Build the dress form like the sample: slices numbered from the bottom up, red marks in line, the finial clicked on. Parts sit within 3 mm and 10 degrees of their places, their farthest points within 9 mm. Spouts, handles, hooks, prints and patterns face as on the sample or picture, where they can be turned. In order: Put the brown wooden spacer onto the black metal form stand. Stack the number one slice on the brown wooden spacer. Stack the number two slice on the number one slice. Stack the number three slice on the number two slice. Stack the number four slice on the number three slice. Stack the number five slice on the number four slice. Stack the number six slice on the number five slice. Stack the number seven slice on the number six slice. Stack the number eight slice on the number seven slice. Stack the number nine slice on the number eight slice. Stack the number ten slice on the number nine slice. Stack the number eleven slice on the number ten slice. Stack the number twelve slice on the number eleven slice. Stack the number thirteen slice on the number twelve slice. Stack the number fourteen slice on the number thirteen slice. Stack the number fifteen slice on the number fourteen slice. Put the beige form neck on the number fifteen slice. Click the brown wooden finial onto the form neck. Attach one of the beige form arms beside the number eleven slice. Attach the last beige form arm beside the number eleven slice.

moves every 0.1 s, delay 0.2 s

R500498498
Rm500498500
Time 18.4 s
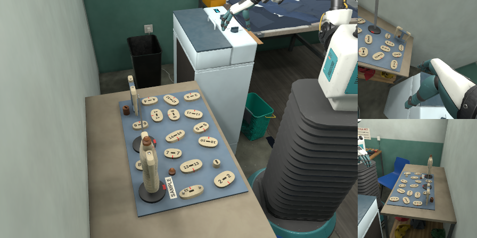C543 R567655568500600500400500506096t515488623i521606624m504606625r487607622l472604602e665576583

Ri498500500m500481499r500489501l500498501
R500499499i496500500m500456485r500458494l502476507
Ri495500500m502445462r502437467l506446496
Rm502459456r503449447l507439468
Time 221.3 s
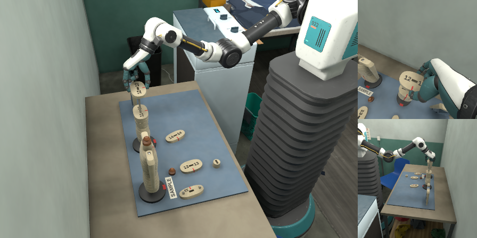C543 R461665468510594467404501473034t515513624i515580625m506545563r489543556l478542551e549655511

hold
hold
hold
hold
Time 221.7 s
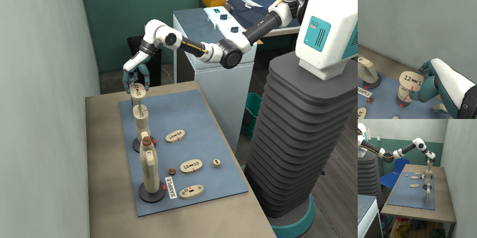C543 R461667467509594467403500474034t515513624i515580625m506545563r489543556l478542551e550655511

R502498500
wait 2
R503499500
R503500500499501501500t502516498
R503502501498501501500
R502503500
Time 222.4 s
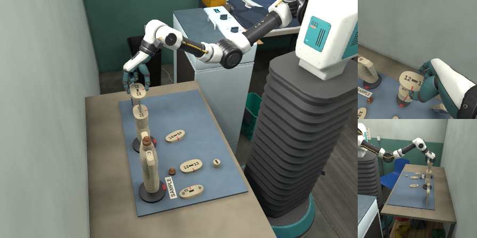C543 R461667467509594467403500474034t515513624i515580625m506545563r489543556l478542551e550655511

R502504500
R501504499
R502505499
R502504500
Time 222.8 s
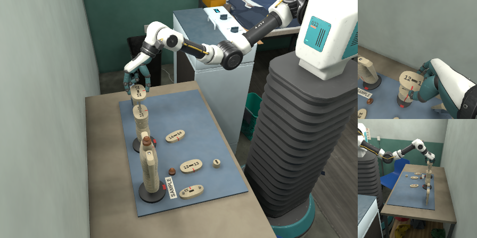C543 R461669467508593465403499475034t516513624i515580625m506545563r489543556l478542551e551657512

R502505500
R501504500
R502503500
R502500499
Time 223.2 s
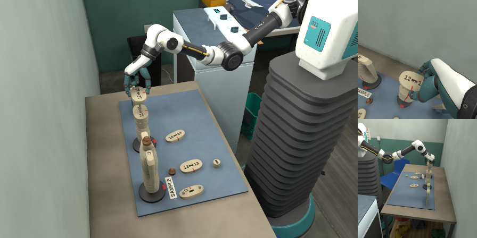C543 R461671467508593465403499475034t516513624i515580625m506545563r489543556l478542551e552659512

hold
hold
R501506500
R502515500
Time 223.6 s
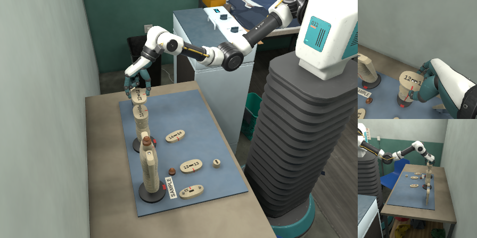C543 R461673467508593465403499475034t516513624i515580625m506545563r489543556l478542551e552659512

R502527500
R502531500
R502530500
R502522500
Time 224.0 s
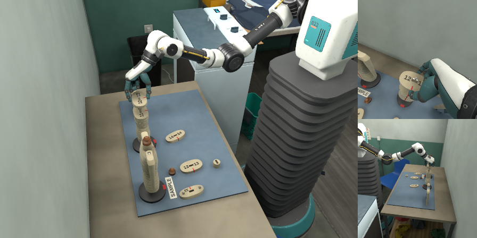C543 R461678467508593465403499475034t516513624i515580625m506545563r489543556l478542551e553661513

R502515499
R502510499
hold
hold
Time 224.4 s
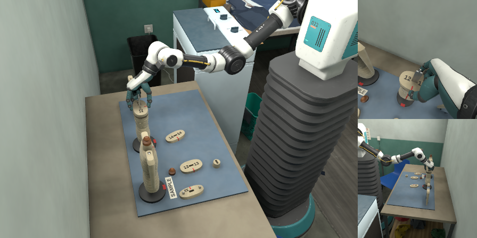C543 R461689467508593465403499475034t516513624i515580625m506545563r489543556l478542551e555664514

hold
Rt500508499i500492499
R501496500t500499500i500499500
R501492504t500498500i500502500
R500488509501501500500t500496500i500504500
R500488516501505500500t500493500i500508500m500499503r500499502l500499501
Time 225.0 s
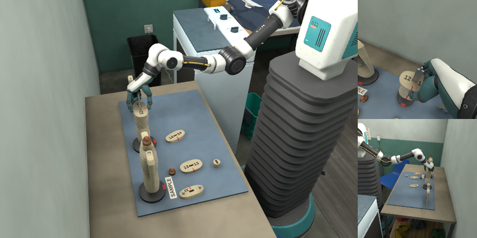C543 R461690467508593465403499475035t516513624i515580625m506545563r489543556l478542551e556665514

R501491521502510500500m500499507r501497503l501497503
R503497522503515501500i500504500m500498507r500498506l500499504
R506502519505518501500m500499507r500499504l501499503
R509507515505519500500t499500500m500500505r500500503l501499506
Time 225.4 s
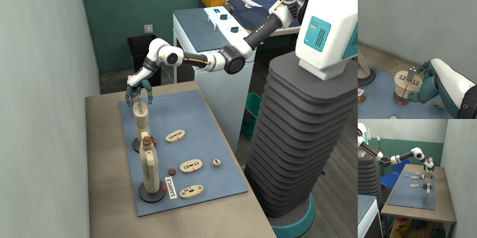C543 R461687473506594466402499481045t516506624i515588626m506544566r490541558l478541552e556666516

R510509512505520500500t499502500m500501504r500500505l501499505
R512512510504519499500t500507500i501495500m500501501r500500504l500500503
R514514510504519499500t500501500i501500500m500500501l500500501
R516515509505519499500t500506500i500494500m500500499
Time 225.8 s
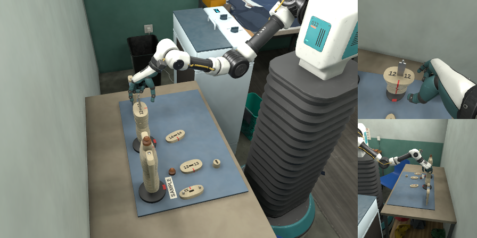C543 R463689480497596471400499507046t515505624i515589625m506543573r490540563l479539558e561671515

R518517509505520499500t500498500i500501500m500500501
R520518507504519498500t500498500i499501500
R520518507504519498500
R521519507504519498500
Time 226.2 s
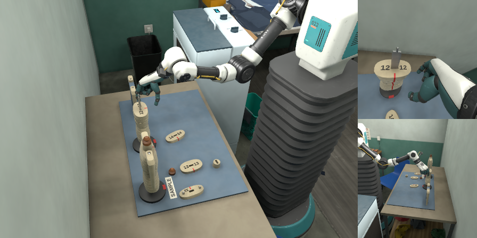C543 R467695484493597477404499529040t515510624i515585626m506544573r490540566l478539559e568675512

R521519506504519498500
R521519507504519497500
R520519507504519497500
R519519507503519497500
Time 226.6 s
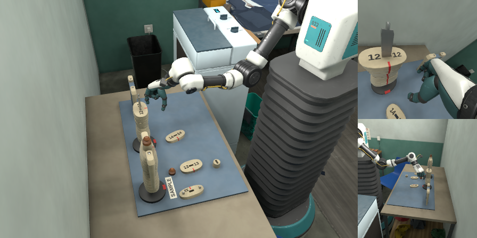C543 R476704488490598486417500556044t515507624i515587626m506544574r490540566l478539559e574678509

R520519507503519497500
R520518507503519497500
R520518508503519496500
R520517507502519496500
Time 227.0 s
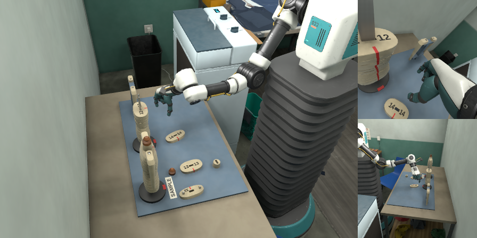C543 R483712491491599492435500576044t515507624i515587626m506544574r490540566l478539559e577679507

R520517507502520496500
R521517507501520496500
R520517507501519496500
R519518507501517497500
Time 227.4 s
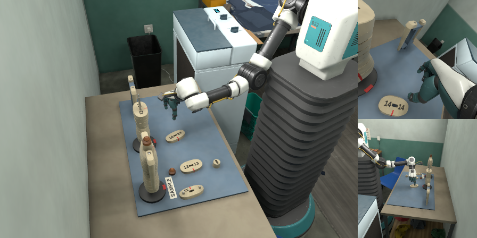C543 R491720494495600498457500590044t515507624i515587626m506544574r490540566l478539559e578679505

R517517506501515497500
R513514504501511498500
R508510502500507498500
R505505501
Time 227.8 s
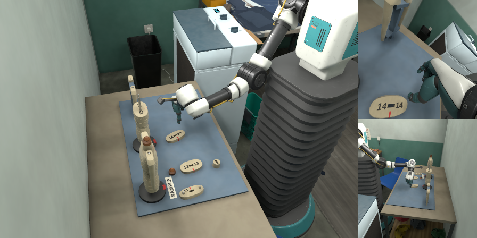C543 R497727497498600500478500597044t515507624i515587626m506544574r490540566l478539559e578679505

hold
hold
hold
B501503505
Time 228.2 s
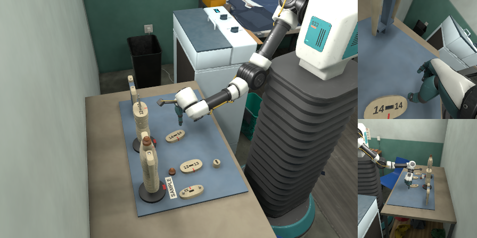C543 R500731498501600500486500599044t515507624i515587626m506544574r490540566l478539559e577678505

B505512518
R501499498 B509525536
B513536552
B515542561
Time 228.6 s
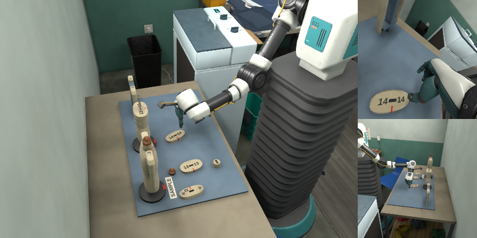C543 R501731491501600499483501599044t515507624i515587626m506544574r490540566l478539559e577678502

B516543562
B514539556
B511529542
B506515524
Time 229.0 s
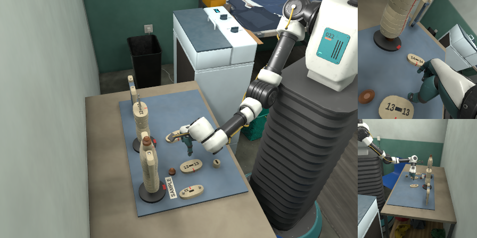C543 R509731447501600500466500594044t515507624i515587626m506544574r490540566l478539559e582678474

hold
hold
hold
hold
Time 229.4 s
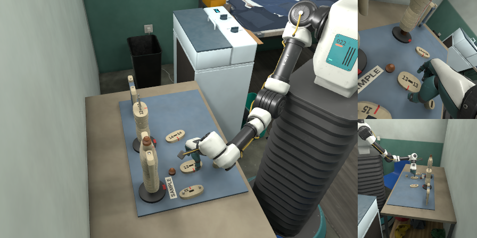C543 R513731434500600500461500592044t515507624i515587626m506544574r490540566l478539559e586679462

hold
hold
hold
hold
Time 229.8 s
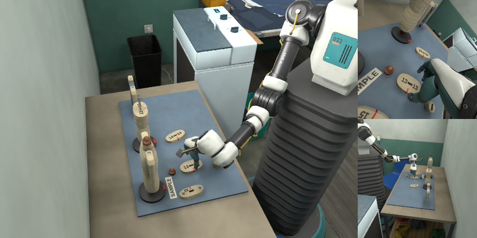C543 R513731435501600500461500592044t515507624i515587626m506544574r490540566l478539559e585678462

hold
hold
R501499500
R502504500
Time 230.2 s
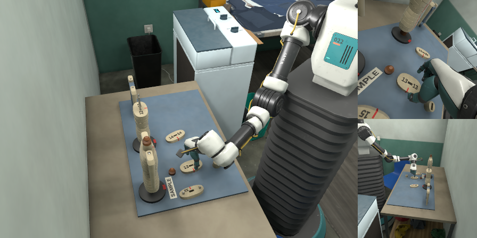C543 R513731435501600500461500592044t515507624i515587626m506544574r490540566l478539559e585678462

R502510500
R502514501
R501514501500500501500t500505500i500496500
R501512500
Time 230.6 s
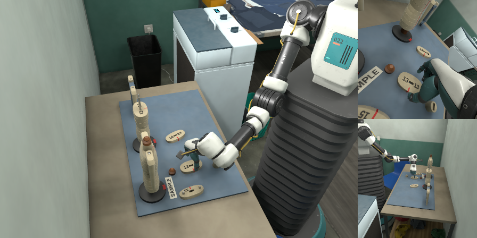C543 R513734435501600500461500592044t515507624i515587626m506544574r490540566l478539559e585678462

R501510500t500504500i500496500
Rt500503500i500497500m500500499
Rt500499500i501500500m500500499
Rt500505500i500495500
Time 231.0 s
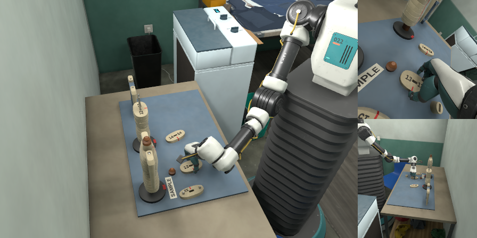C543 R513740435500600500461500592038t515511624i515583626m506544574r490540566l478539559e585678462

Rt500499500i500500499m500500501
R502499500i500501500m500500501
Rt500502500i500497500
R501499499t501509500i501491500m500500498r500500499l500500499
R501499499t501515498i501485498m500500497r500500497l501500497
Rt501515498i501486498m500500497
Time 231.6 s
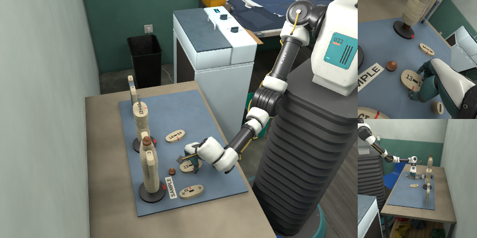C543 R513740435500600500461500592036t515512624i515581625m506544575r490540566l478539559e584678462

R501495500t500515498i501485498m500500497r500500497l501501497
R501486500m500500497r500500497l501501497
R497475502500497500500m500500497
R492465506500493500500t501515498m500500497r500500497l500500498
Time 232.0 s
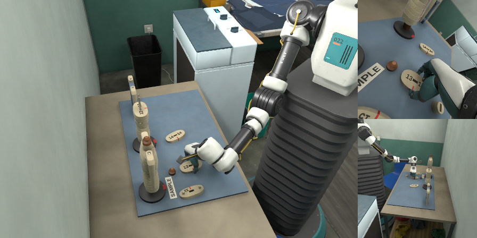C543 R513740435500600500461500592032t515514624i515579625m506544571r490540563l479539556e584678462

R486459510500488500500
R482458512501484500500m500500497r500501497l500500498
R478458514501481500500
R477459515501481500500m500500497l500501498
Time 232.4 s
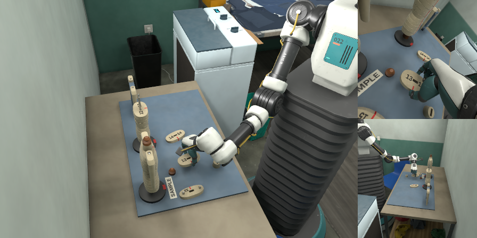C543 R510728437500600500453500588032t515514624i515578625m506544567r490540559l479540554e585680464

R477460515500480500500
R477460514500480500500m500501498r500501499l500501499
R477459514500480500500
R478457515500480500500
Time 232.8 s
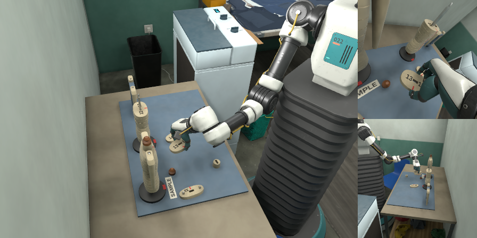C543 R501714442500600500435500576032t515514624i515579625m506544564r490541557l479540552e581681470

R479456515500480500500r499502499l500501500
R480454515500480500500
R481453514501481500500
R482453514501481501500
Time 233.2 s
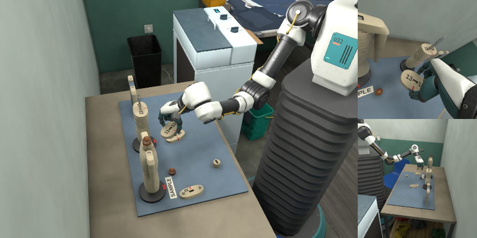C543 R492699448501600500416500555033t515514624i515579625m506545563r490542556l478541551e573680476

R482455513500480501500
R482458514500480500500
R480461515500480500500
R478467516500481500500
